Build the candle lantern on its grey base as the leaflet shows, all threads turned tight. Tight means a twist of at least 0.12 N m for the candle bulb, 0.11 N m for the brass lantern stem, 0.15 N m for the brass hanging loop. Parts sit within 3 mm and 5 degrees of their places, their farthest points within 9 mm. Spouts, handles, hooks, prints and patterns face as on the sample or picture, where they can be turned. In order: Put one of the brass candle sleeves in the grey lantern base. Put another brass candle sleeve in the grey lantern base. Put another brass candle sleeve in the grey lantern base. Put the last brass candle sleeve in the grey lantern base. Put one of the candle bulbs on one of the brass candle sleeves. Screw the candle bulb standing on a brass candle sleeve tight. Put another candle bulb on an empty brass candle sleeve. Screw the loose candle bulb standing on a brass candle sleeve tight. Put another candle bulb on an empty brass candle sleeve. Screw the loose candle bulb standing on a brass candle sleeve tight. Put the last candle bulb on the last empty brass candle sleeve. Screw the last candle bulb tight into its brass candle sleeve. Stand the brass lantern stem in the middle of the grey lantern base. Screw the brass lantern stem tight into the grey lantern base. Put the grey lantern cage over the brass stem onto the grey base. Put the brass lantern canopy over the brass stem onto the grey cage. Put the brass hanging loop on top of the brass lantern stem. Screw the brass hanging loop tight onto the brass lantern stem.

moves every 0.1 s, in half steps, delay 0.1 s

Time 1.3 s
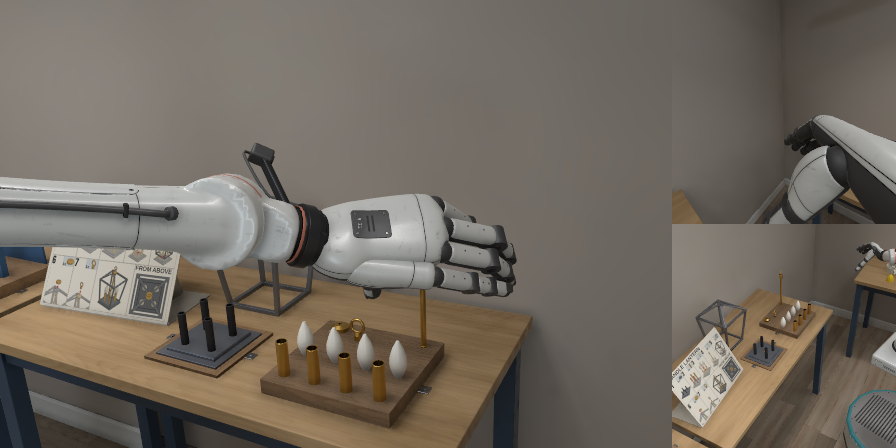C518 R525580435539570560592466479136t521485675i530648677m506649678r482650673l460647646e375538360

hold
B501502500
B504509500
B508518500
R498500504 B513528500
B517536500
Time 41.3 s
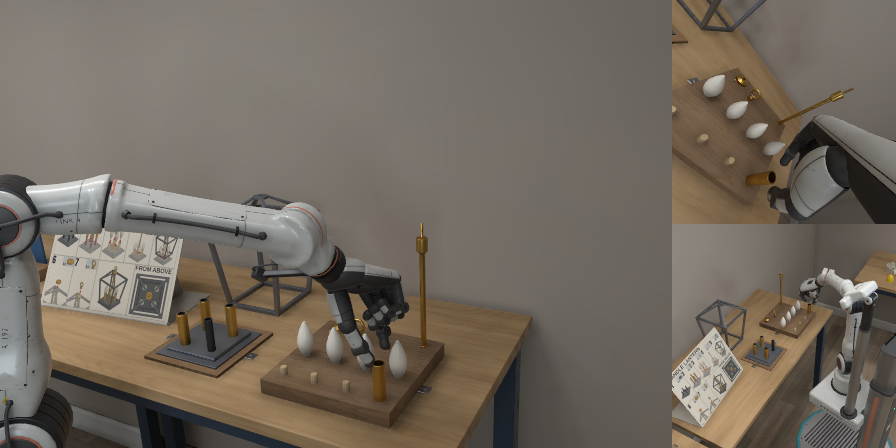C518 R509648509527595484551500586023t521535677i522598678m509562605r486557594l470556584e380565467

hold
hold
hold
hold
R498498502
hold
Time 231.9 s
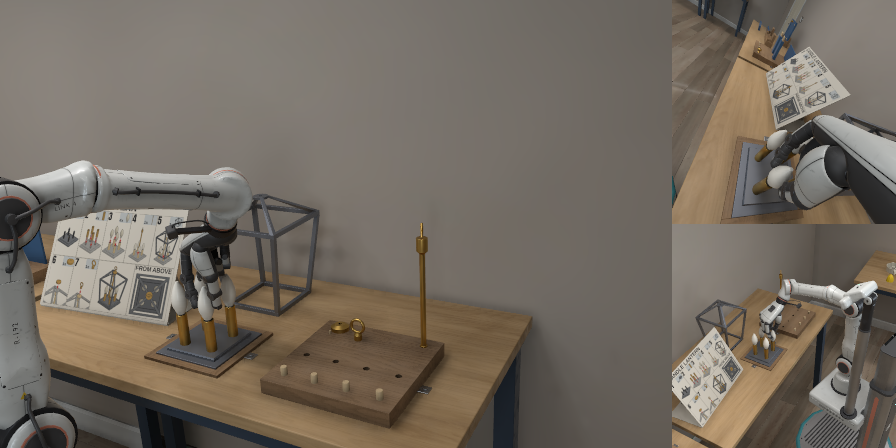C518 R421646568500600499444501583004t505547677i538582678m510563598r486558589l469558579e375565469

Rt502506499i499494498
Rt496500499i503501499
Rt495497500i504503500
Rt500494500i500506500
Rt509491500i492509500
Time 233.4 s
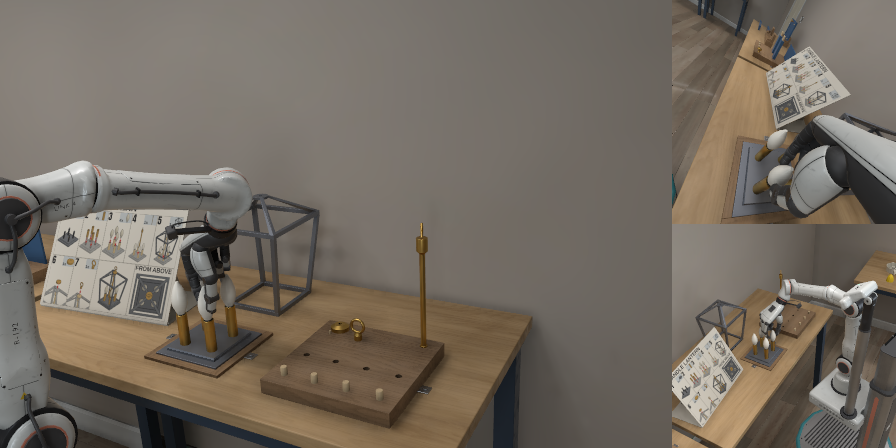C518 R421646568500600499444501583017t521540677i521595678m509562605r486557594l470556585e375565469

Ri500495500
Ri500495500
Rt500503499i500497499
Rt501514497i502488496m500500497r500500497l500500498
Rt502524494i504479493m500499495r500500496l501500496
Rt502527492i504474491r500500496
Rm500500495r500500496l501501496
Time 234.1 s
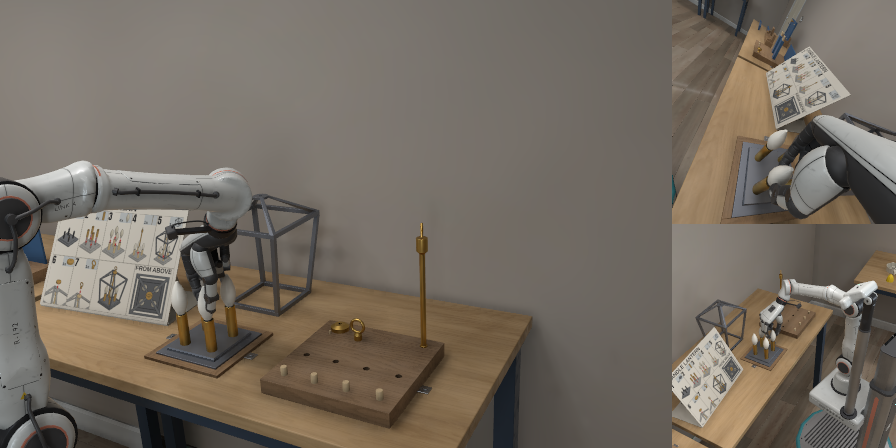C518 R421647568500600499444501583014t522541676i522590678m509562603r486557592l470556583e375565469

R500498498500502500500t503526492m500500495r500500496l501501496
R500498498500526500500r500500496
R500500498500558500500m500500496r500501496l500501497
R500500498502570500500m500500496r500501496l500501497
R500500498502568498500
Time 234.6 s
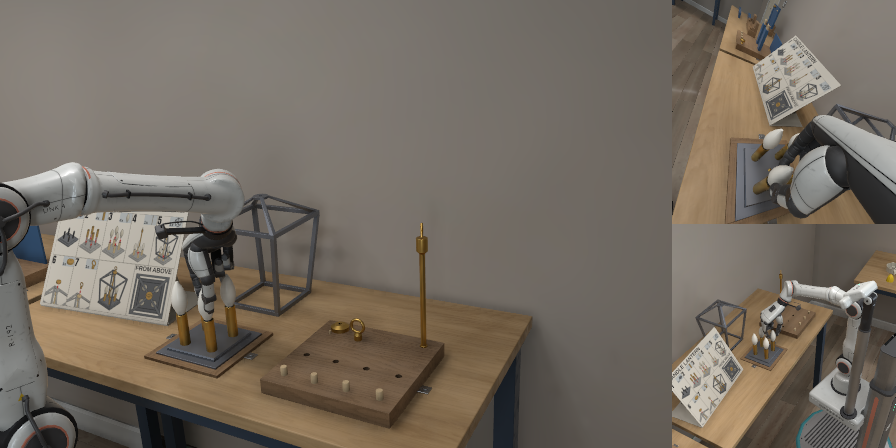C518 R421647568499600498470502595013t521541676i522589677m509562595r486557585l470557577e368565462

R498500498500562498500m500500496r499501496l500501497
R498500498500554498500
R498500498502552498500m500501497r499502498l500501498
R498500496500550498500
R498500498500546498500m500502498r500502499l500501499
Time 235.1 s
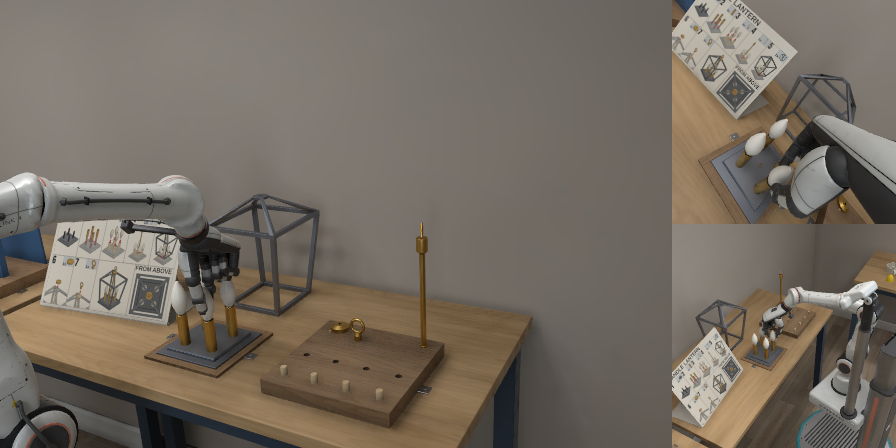C518 R421647568499600499520502598013t520541676i522589677m509562590r486558581l469559573e362566452

R498500498500546498500
R498500498500546498500r500502499
R498500498498548500500
R498500498498548500500
R498502498498550498500
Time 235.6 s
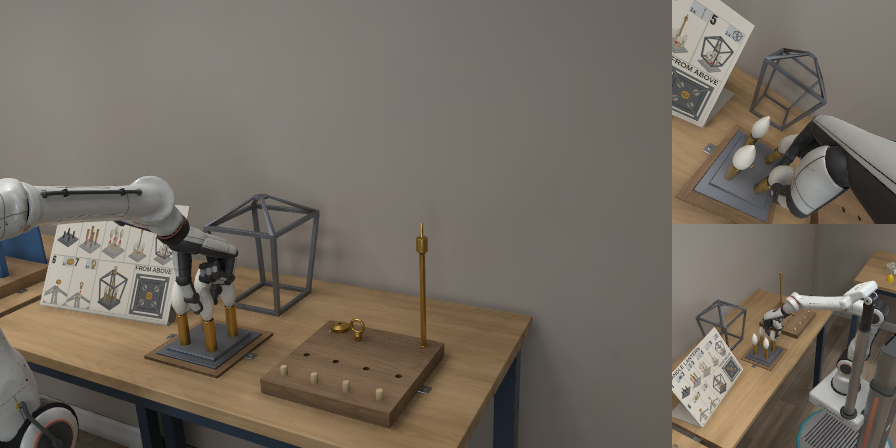C518 R421646568498600500560501580014t519542676i522590678m509564589r486561580l469560572e362567447

R496502498498556498500t506526492
R498500498498564500500
R498500498498564500500
R498500500496550500500
R498500500496536500500
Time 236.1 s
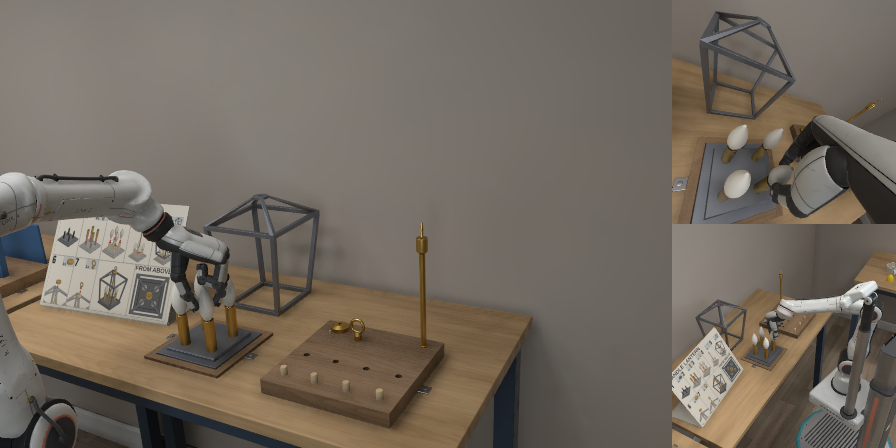C518 R421646568499600501593501537013t520542676i522590678m509564589r486561580l469560572e367566452

R498500500498534500500
R498500498498534500500
R496500500498532500500
R498500500498532502500
R498500498498534502500
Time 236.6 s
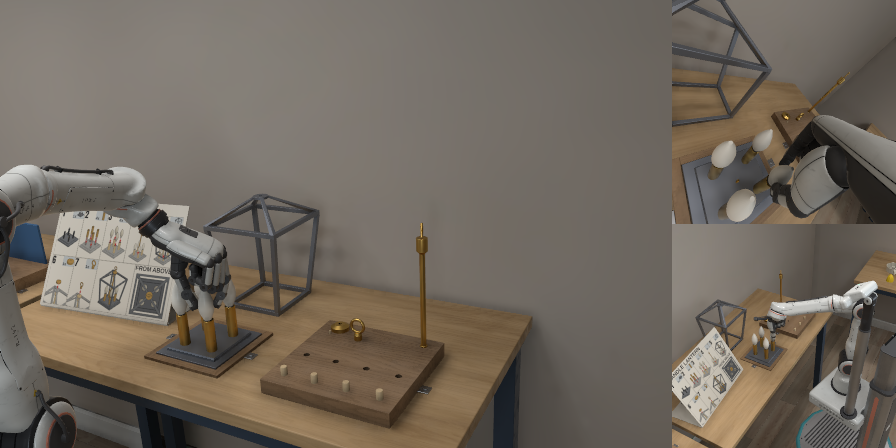C518 R421646568500600501600500505013t519542676i522590678m509564589r486561580l469560572e370565461

R496500498498534502500t507525492
R496500498498534502500
R496500498498534502500
R496500498498534502500t508525492
R496500498498534502500
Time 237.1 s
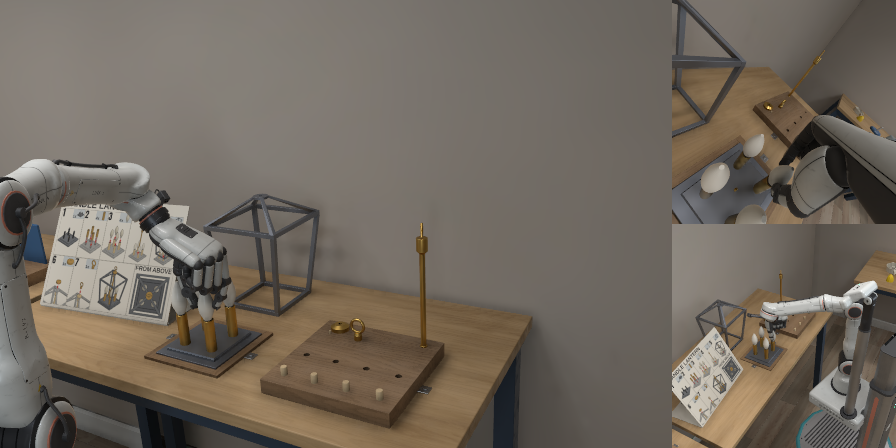C518 R421646568500600502596501471013t519543676i522590678m509564589r486561580l469560572e372565472

R496500498498534502500
R496500498498534502500
R496500498498536502500t511525492
R496500496498532502500
R500498498500494500500t515525492i503475491
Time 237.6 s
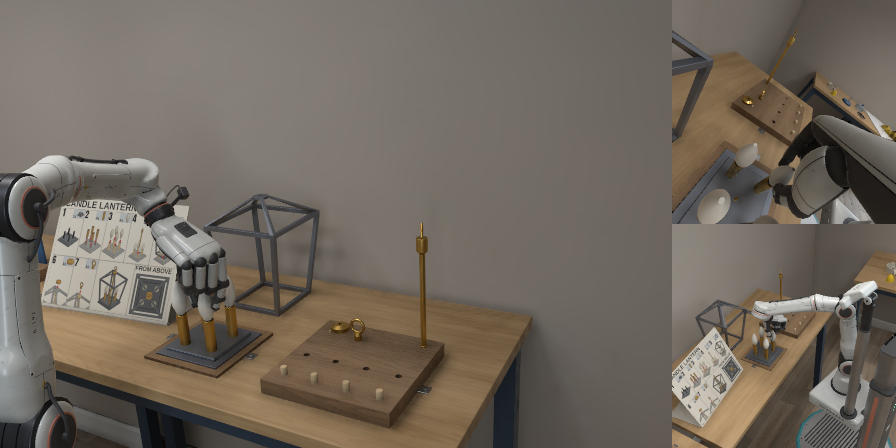C518 R422646569500600502584501446012t515543675i523590678m509564589r486561580l469560572e373566481

hold
R498498496
hold
Rt515525492i503475492
Rt512519495i502481494
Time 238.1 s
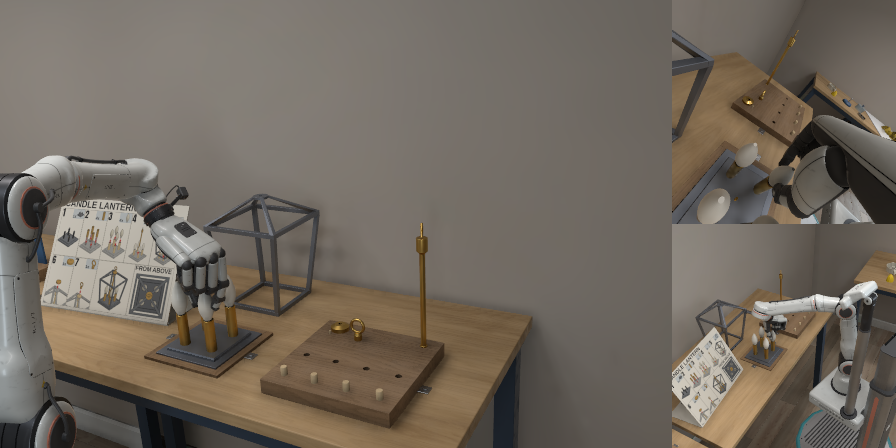C518 R421646569500600501586501449013t517543676i522590678m509564589r486561580l469560572e373566479

R500496498t504507499i501494499
R500494498t500499500i500501500
Rt500499500i500501500
Rt500498500i500501500
Rt500498500i500502500
R500498498t501494500i500505500m500499503r500499502l500499502
Rt503495500i500506499m500499508r500500505l500500504
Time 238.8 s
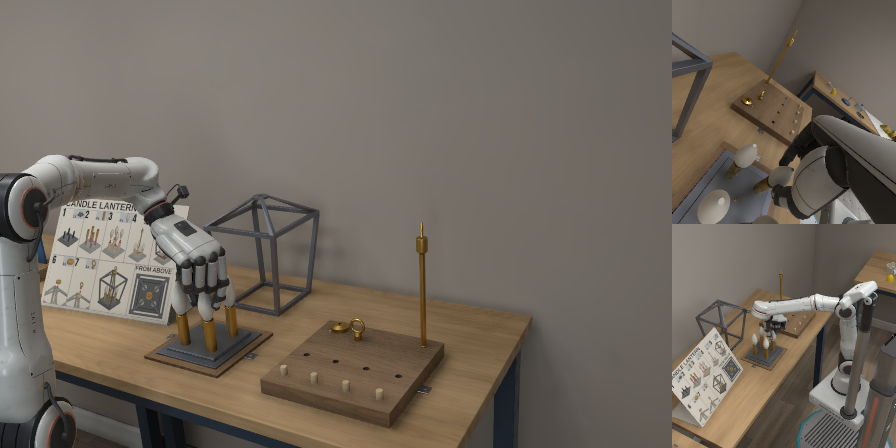C518 R421646569500600501585501448017t516540676i522593678m509564589r486561580l469560572e373566480

R500496498i499504500m500499508r500498505l500498505
R500488498t503498501m500500509r500495506l501497508e500490498
R500476498m500500504r500497506l501498505e500478498
R502466498m500500503r500498505l501500504e500466500
R502458498t501500500m499500503l501500502e500460500
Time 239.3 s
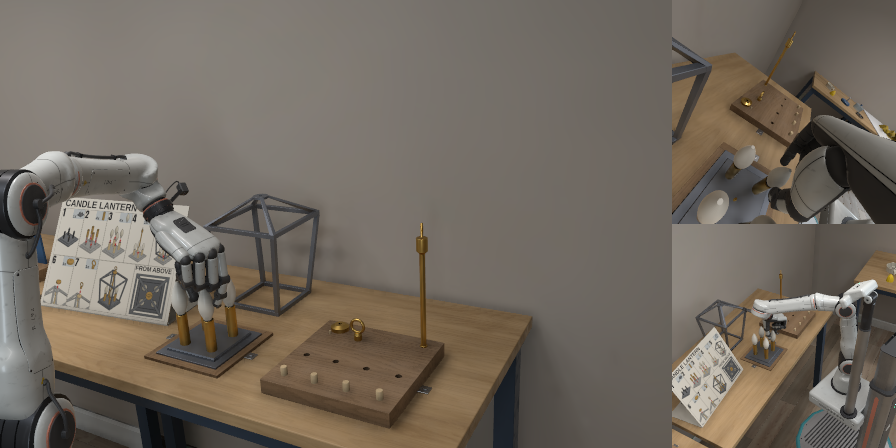C518 R421643569500600501585501448025t520535677i521599678m509563599r486556588l469556581e373564480

R500450498r500500503l500500502e500458498
R500448498m500500503r500500503l500499502e500458498
R500452498m500500503e500458498
R500458496m500500503r500501502l501499501e500460500
R500460496l501499501e500460500
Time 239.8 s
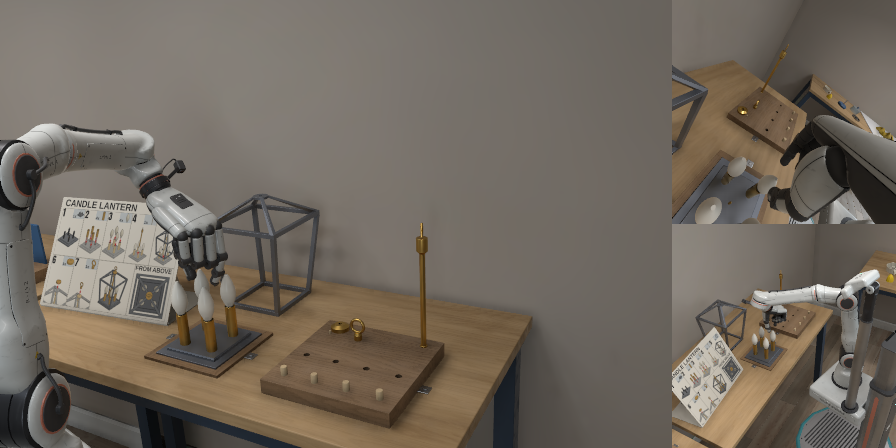C518 R421630569500600502585501448025t521535677i521599678m509562603r486556593l469556584e373552479

R500460498e500460500
R500462498m500500501e500460500
R502460498e500460500
R502458498e500460500
R500460498e500460500
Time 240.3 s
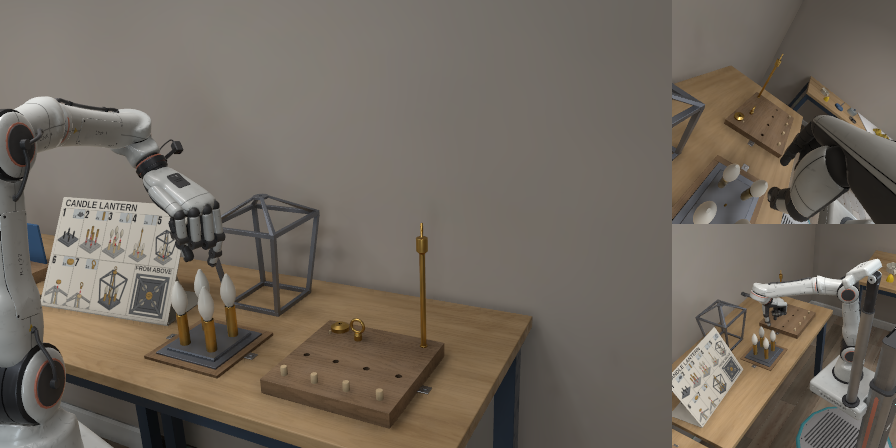C518 R421618569500600501585501448024t521535677i521599678m509562605r486557594l470555585e373539479

R500460498e500460500
R500460498e500460500
R500458498e500458500
R500456496e500458498
R502458496e500458498
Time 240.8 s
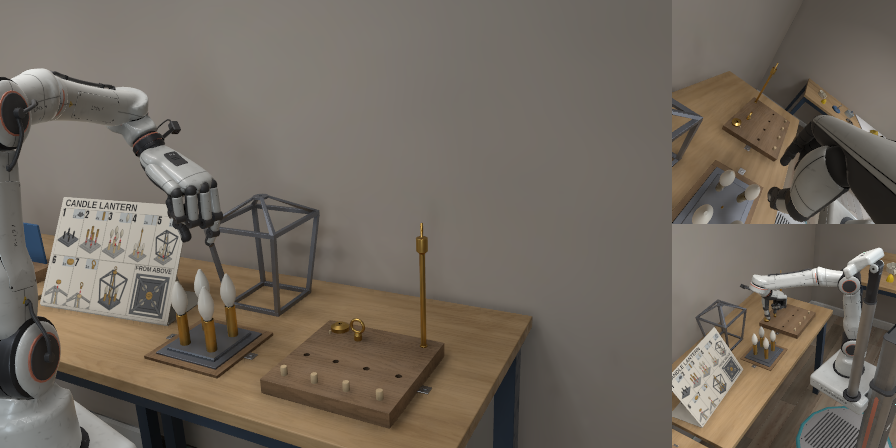C518 R421608569500600501585501448024t521535677i521599678m509562605r486557594l470555585e373530480

R502458498e500458500
R500460498e500460500
R500464498e500460500
R500474498e500464502
R500486498e500478500
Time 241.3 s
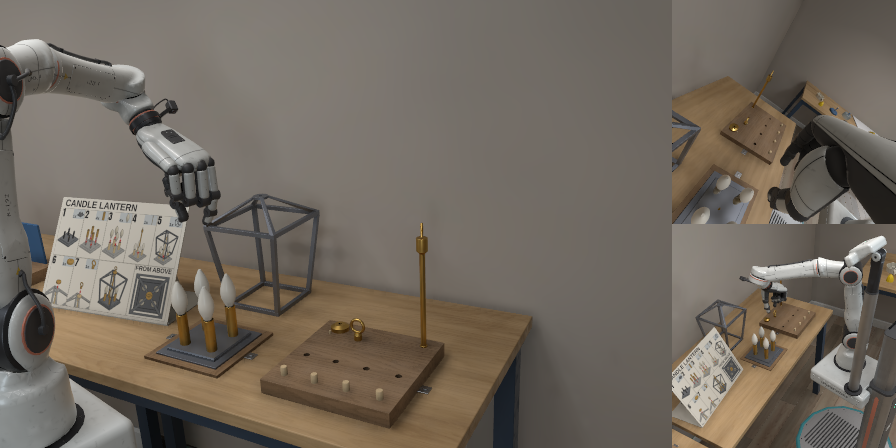C518 R421597569500600501585501448024t521535677i521599678m509562605r486557594l470555585e373519479

hold
hold
R526498494500492500500
R552498491500482500500
R574500487500472500500
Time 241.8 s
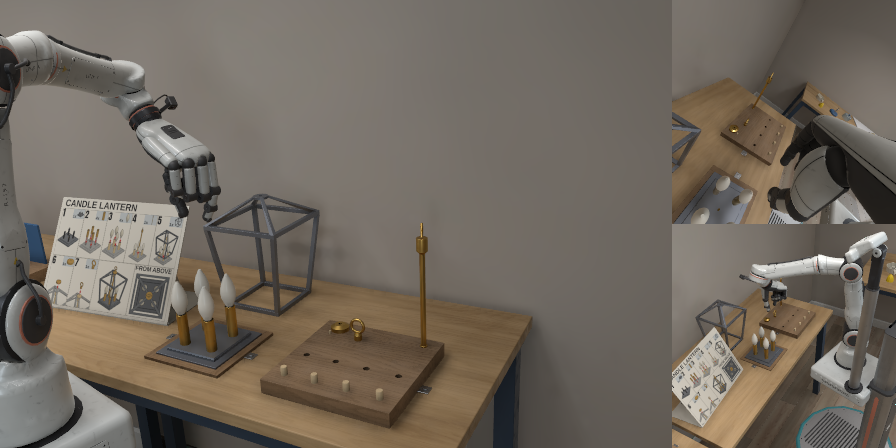C518 R425596568500600501588500452024t521535677i521599678m509562605r486557594l470555585e374516478

R586500487502468500500
R596500485502466500500
R600498484502464498500
R600498484502462496500
R600500484502464496500
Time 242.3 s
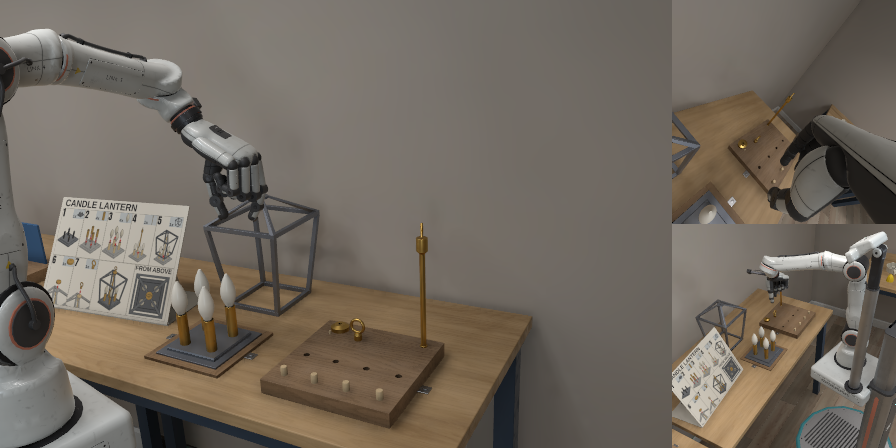C518 R447597566498600501598502478024t521535677i521599678m509562605r486557594l470555585e374515474

R602500484502464496500
R600498484504464496500
R600498484504464496500
R600500484502464496500
R600500486502464496500
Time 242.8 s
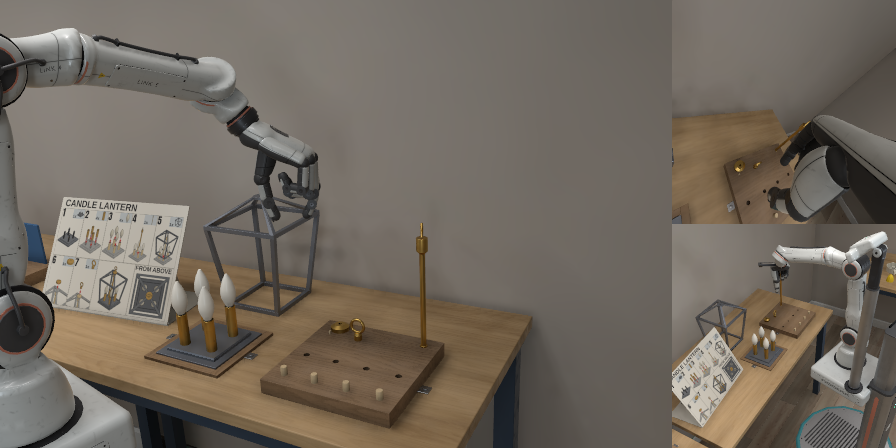C518 R477597562498600500598502517024t521535677i521599678m509562605r486557594l470555585e380516475

R602498484502464496500
R604498482504462496500
R602500484504462498500
R602500484502464498500
R604500484502464496500
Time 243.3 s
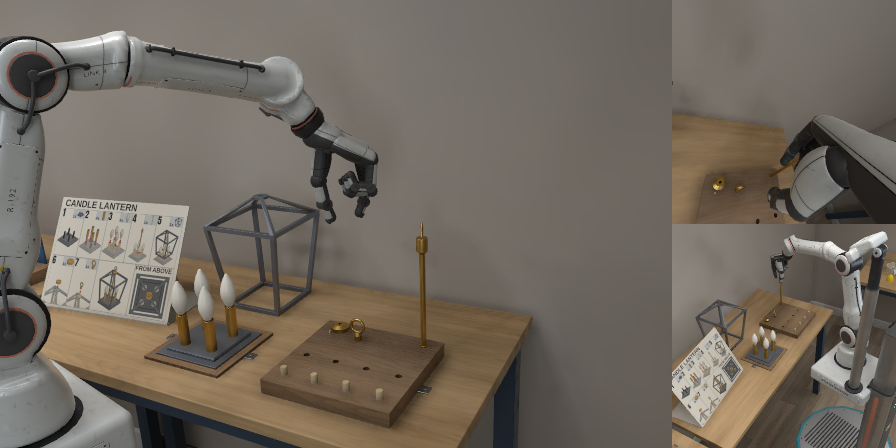C518 R501598560498600500588502548024t521535677i521599678m509562605r486557594l470555585e392519480

R600500484504464496500
R598500485504464498500
R582500487502466498500
R566502491502470498500
R548512493504482498500
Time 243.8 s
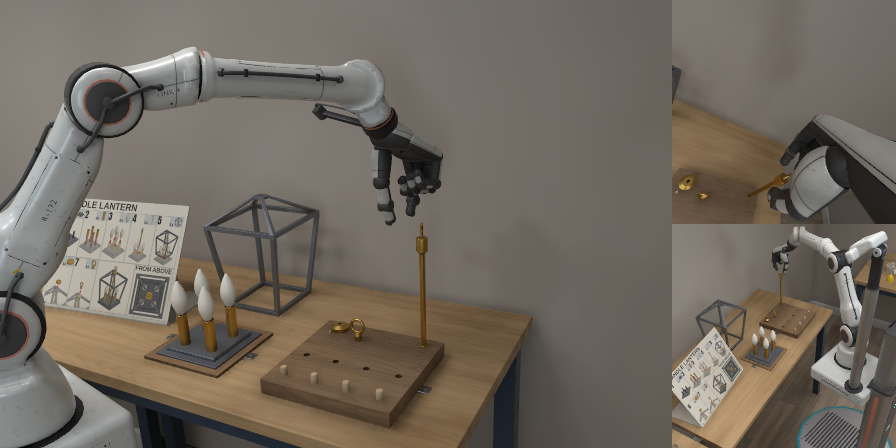C518 R528599556499600499567502575024t521535677i521599678m509562605r486557594l470555585e416530485

R536526493502492498500
R520530496
R506526498
R498514498
hold
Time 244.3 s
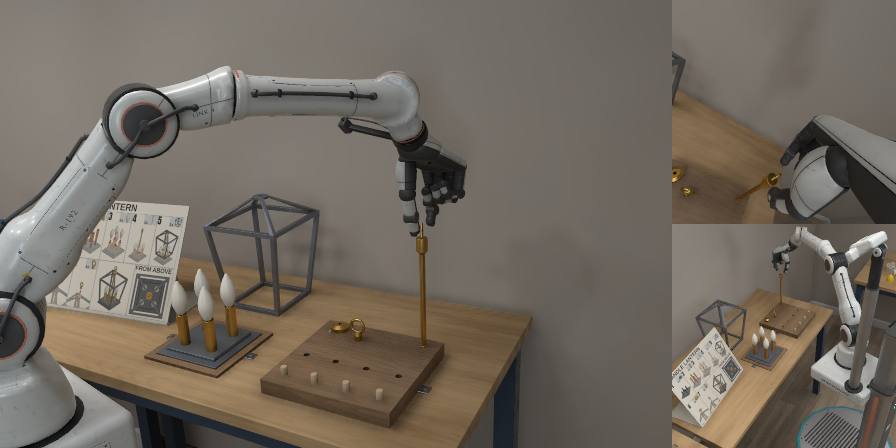C518 R536605555499600500559501581024t521535677i521599678m509562605r486557594l470555585e426537486

R498498500
hold
hold
hold
R496496500
hold
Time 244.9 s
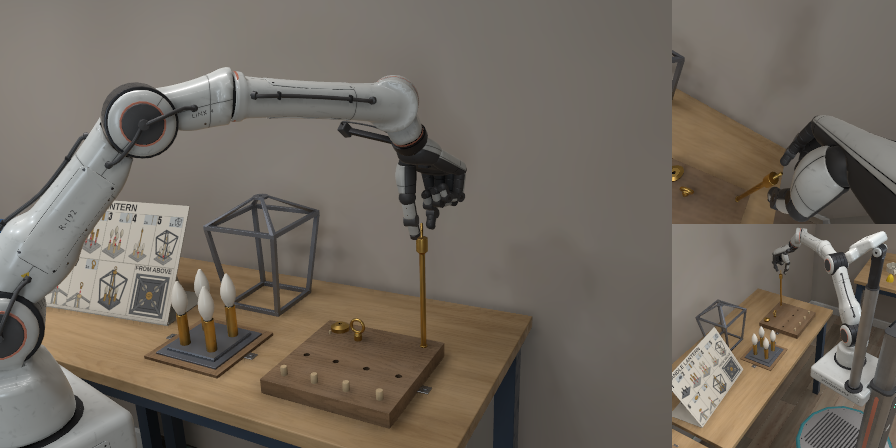C518 R536606555500600500560500580024t521535677i521599678m509562605r486557594l470555585e425537486

R496498500
hold
hold
hold
R496514500t501505500i500494500
R496528500
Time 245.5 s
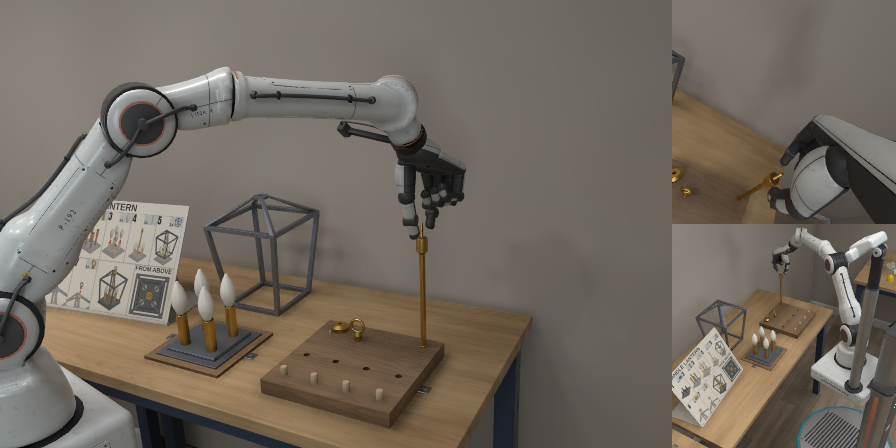C518 R536606556500600500560500580024t521535677i521599678m509562605r486557594l470555585e425537486

R496532500t500505500i500494500
R498526500t500504500i500494500
R498518500t500504500i500494500
R498510500t500504500i500493500
R498502498t500504500i501493500
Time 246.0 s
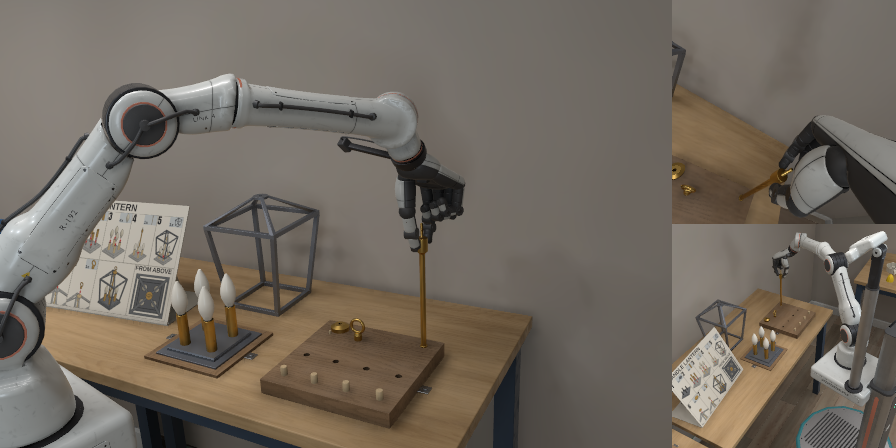C518 R536613556500600500559500580012t522542677i522589679m509562605r486557594l470555585e426537487

Rt500504500i501493500
Rt500503499i501495498r500500499
Rt501511497i502489496m500500497r500500496l500501497
Rt501518495i502484494m500499495l501500496
Rt502519494i503482494r500500496l501501496
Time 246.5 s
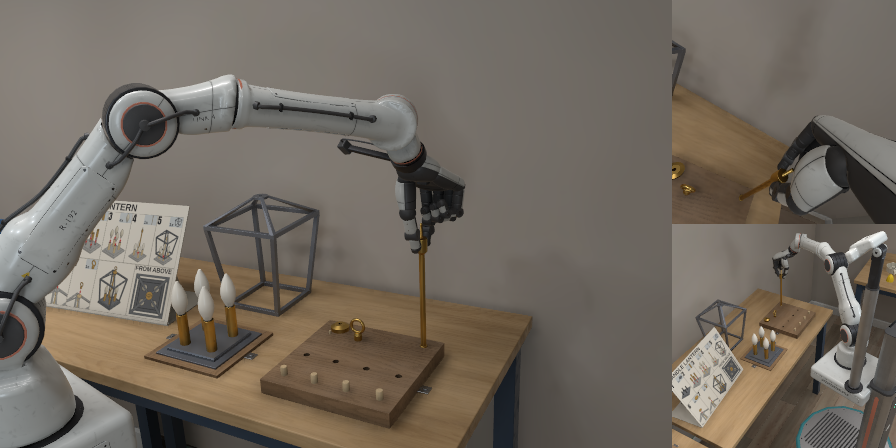C518 R536614556500600500559500580008t522544677i523584678m509562605r486557593l470555584e426537487

Rt502520494i503482494m500500495r500500496l501501496
Ri503481494m500500495r500500496
Rr500501496l501501497
Rm500500496r500501496l500501497
R496494498m500500496r499501496l500501497
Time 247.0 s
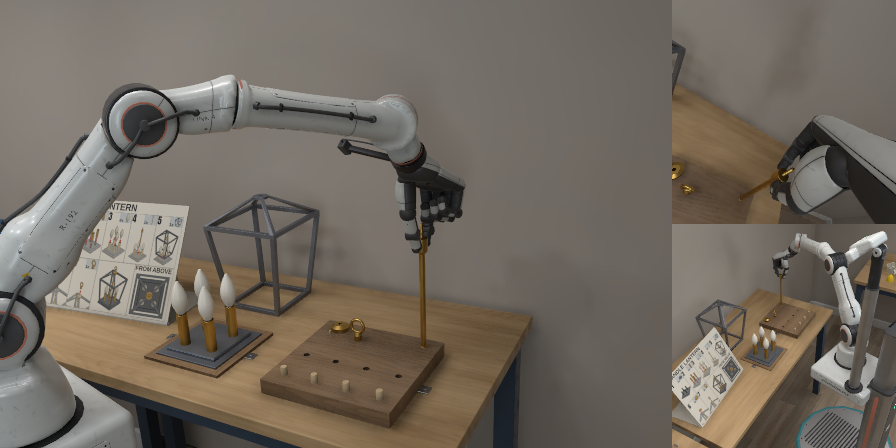C518 R536614556500600500559500580007t521545676i522584678m509562597r486557586l470557577e425537487

R496472498
R496446500500498500500m500500496r499501497l500501497
R484432504500494500500
R464434511498490500500m500501497r500502498l500501498
R434446519496480498500
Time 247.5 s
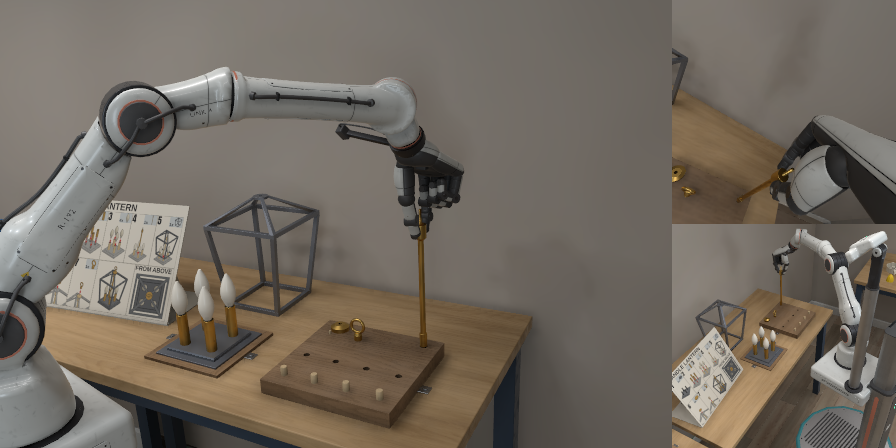C518 R535605556500600500558500582007t521545676i522584678m509562592r486558581l469559573e424536486

R408462525494472498500m500502498r500502498
R396472528492468498500
R392472530492466498500
R396472528492468498500
R394472528492468500500
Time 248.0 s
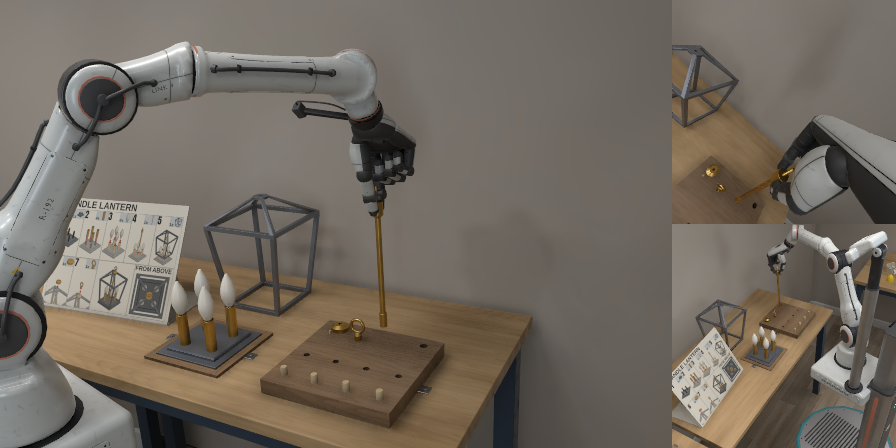C518 R512595562504600495536503593008t521545676i522584678m509564589r486560580l469559572e410527485

R396472528492468500500
R396472528494468500500
R396472528494468500500
R396474528492466500500
R396474530492466500500
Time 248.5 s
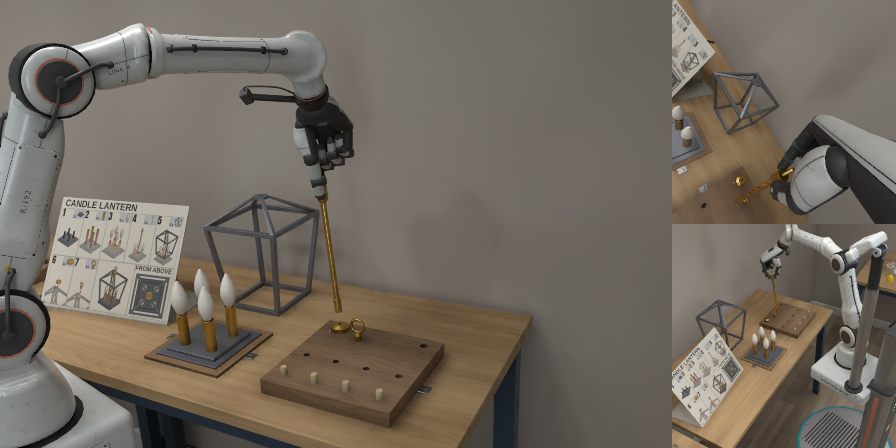C518 R484587570509599490507509599008t521545676i522584678m509564589r486560580l469559572e397521483

R398474528492468500500
R396472526492468500500
R396472526492468500500
R396472528494468500500
R396472528494468500500
